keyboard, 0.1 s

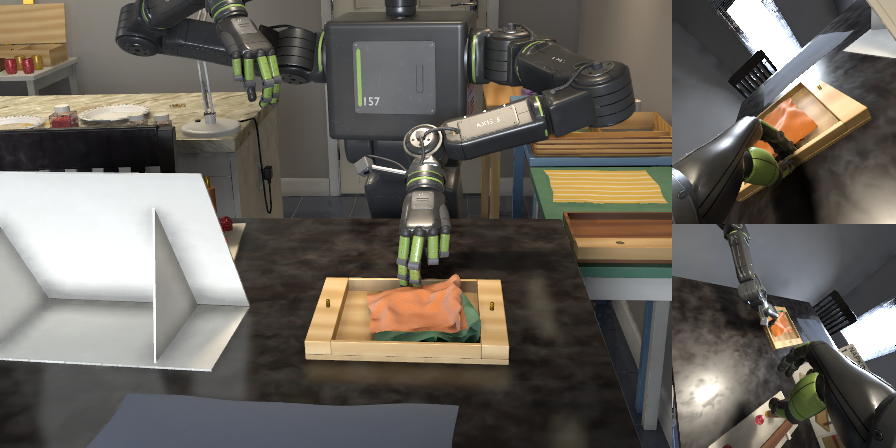R -146 296 1436, 0 100 0, 55 0 -84, 40, tips 15 20 124, 24 74 125, 6 75 125, -10 40 66, -21 39 60. L 98 541 1185, -2 98 -22, 13 22 97, 1, tips 17 -40 124, 30 -56 126, 10 -56 125, -10 -40 60, -21 -40 54. Base. Camera 1482, -2 35 94, 100 4 0

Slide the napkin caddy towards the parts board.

L> a1 w4 x1
